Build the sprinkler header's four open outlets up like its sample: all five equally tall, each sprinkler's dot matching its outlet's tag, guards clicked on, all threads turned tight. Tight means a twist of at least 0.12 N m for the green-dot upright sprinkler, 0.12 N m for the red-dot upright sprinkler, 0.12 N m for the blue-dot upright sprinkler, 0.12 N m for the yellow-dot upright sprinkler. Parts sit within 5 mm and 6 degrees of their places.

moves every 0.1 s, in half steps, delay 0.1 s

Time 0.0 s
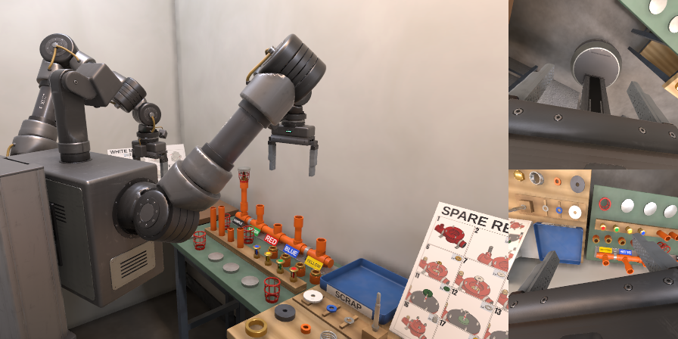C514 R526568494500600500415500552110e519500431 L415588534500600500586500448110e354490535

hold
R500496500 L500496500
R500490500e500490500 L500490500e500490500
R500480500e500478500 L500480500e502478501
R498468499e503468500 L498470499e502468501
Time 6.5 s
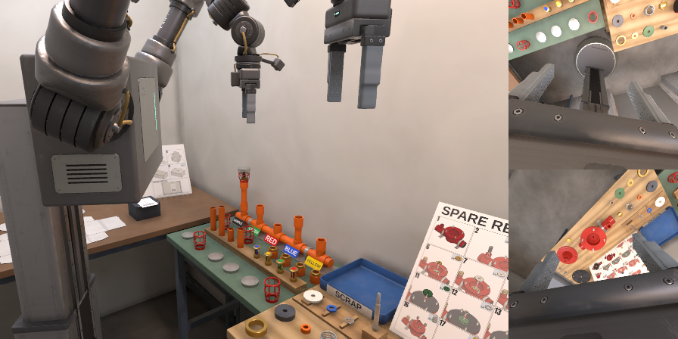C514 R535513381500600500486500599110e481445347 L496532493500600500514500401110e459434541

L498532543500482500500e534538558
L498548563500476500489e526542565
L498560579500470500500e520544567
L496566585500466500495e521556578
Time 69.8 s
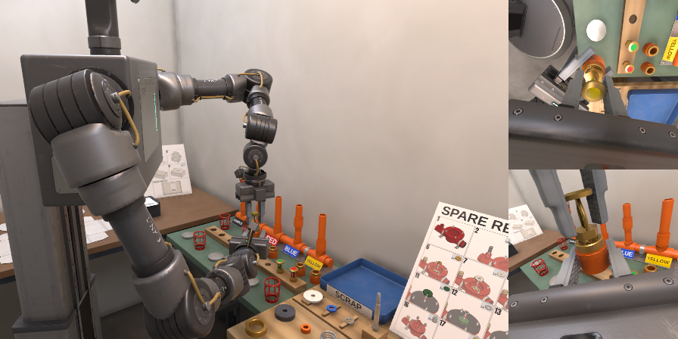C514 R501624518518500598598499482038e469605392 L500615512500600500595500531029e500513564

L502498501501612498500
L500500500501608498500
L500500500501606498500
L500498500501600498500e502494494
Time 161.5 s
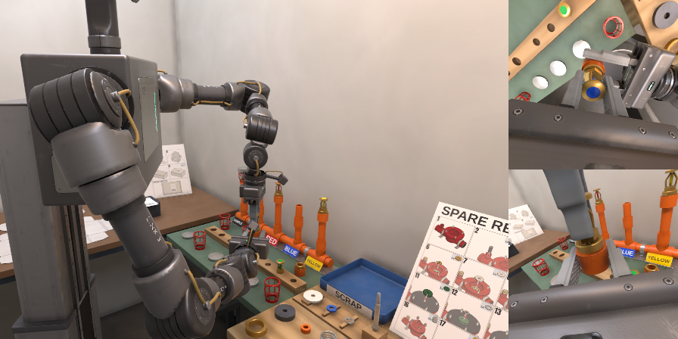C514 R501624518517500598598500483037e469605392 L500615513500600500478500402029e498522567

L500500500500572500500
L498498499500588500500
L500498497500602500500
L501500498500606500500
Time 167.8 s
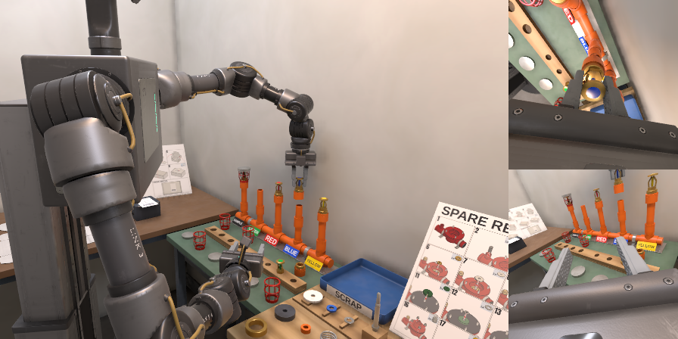C514 R497624494517500598598500483066e465604368 L541605577500600500600500496029e486507582

hold
hold
hold
hold
L500508500
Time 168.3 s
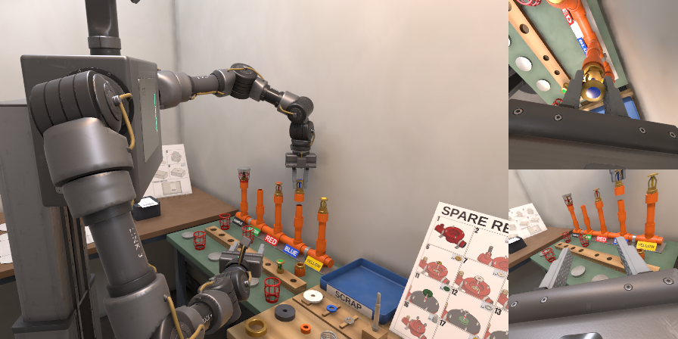C514 R497624494517500598598500483066e465604368 L542606577500600500600500498029e487508582

L500516500
L500526500
L501530498
L501532498
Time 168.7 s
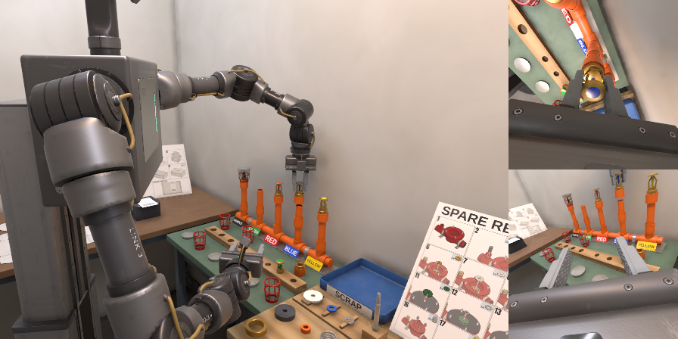C514 R497624494517500598598500483066e465604368 L542609577500600500600500498029e487510581

L500528500
L500520500
L498514499
hold
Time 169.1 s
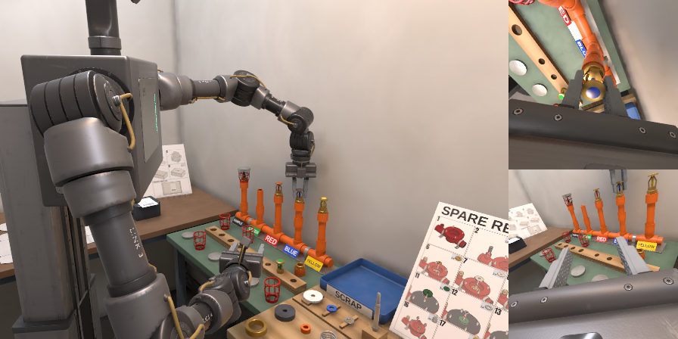C514 R497624494517500598598500483066e465604368 L542616577500600500600500497029e488515580

hold
hold
L500502500500500500515
hold
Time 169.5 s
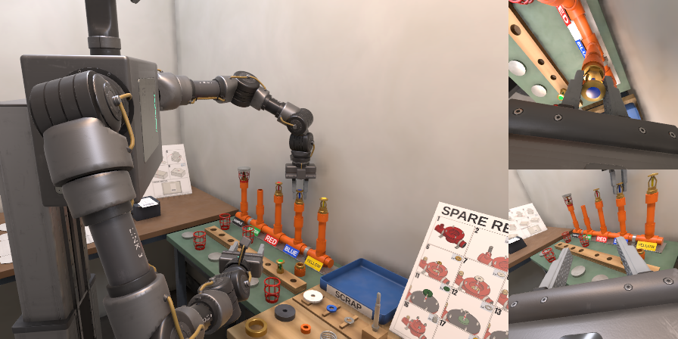C514 R497624494517500598598500483066e465604368 L542616577500600500600500498029e488515580

hold
hold
L500498500
L500488500
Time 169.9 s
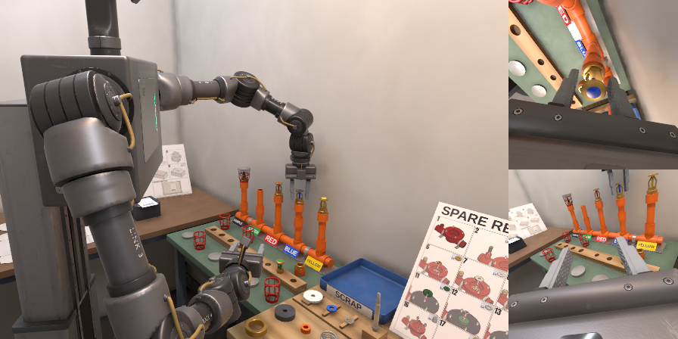C514 R497624494517500598598500483066e465604368 L542617577500600500600500497044e488515580

L500474500
L498456499
L497442498500498500500
L496442492500492500500
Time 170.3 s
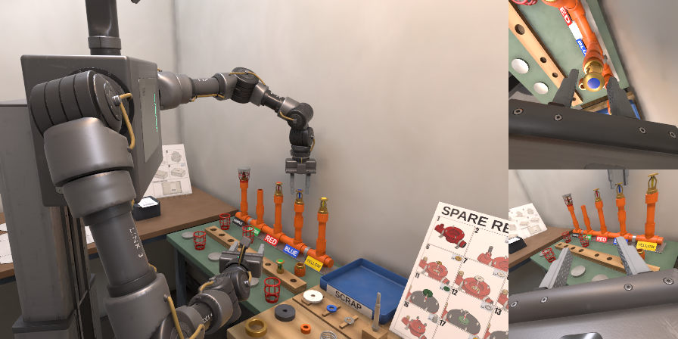C514 R497624494517500598598500483066e465604368 L542610577500600500600500498044e487512581

L493456482499486502500
L486486465499482502500
L480516450500478500500
L474546438500472500500
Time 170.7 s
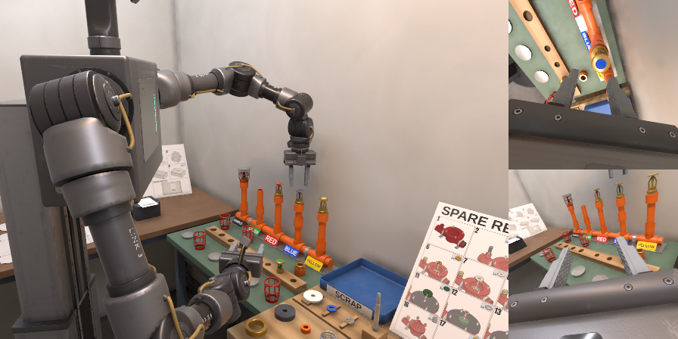C514 R497624494517500598598500483066e465604368 L540603572500600500600500509044e485506583

L470562433500466500500
L472570431500464500500
L473572432500464500500
L472574434500466500500
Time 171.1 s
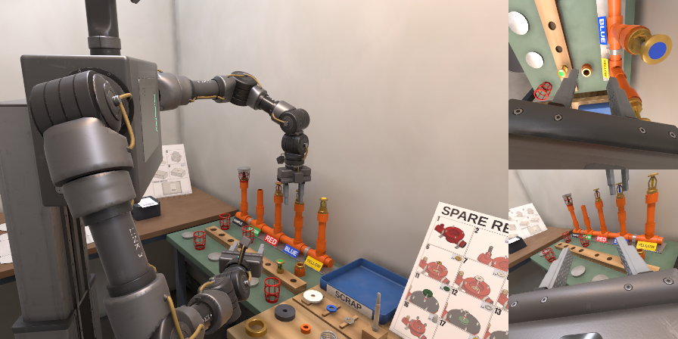C514 R497624494517500598598500483066e465604368 L534617557500600501594500534044e487515582

L472574434500466500503
L472576437498464499500
L472576437498464499500
L474572441500466500500
